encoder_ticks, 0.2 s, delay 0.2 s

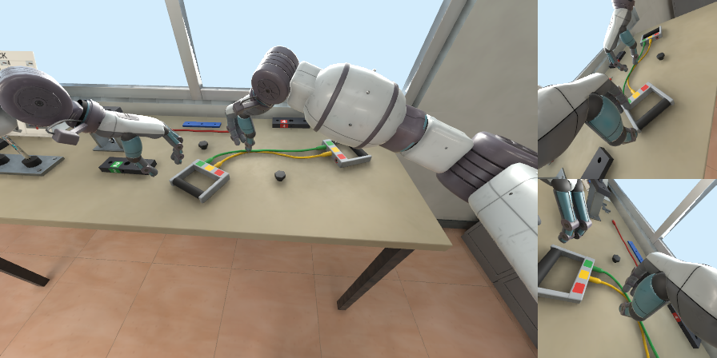R joints 110 30 -69 104 59 -73 31, 778 60 84, 4 1 -100, 77 63 3, 26, tips 21 35 153, 30 81 155, 6 82 155. L joints 124 74 -86 119 92 -51 -2, 675 269 91, 4 -5 -100, -69 72 -6, 47, tips 22 -25 153, 30 -92 154, 6 -93 154. Torso joints 288. Base. Camera 257 -3 440, 71 -2 -71, -3 -100 0
3300,2388,1263,3232,2719,1223,2402,26,21,35,153,30,81,155,6,82,155,3456,2892,1065,3400,3095,1466,2022,47,22,-25,153,30,-92,154,6,-93,154,288,0,0,2048

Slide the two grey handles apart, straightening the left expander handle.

3263,2511,1312,3219,2907,1302,2094,26,21,35,153,30,81,155,6,81,155,3471,2897,1058,3483,2934,1408,2297,49,22,-23,153,30,-93,154,6,-92,154,288,0,0,2048
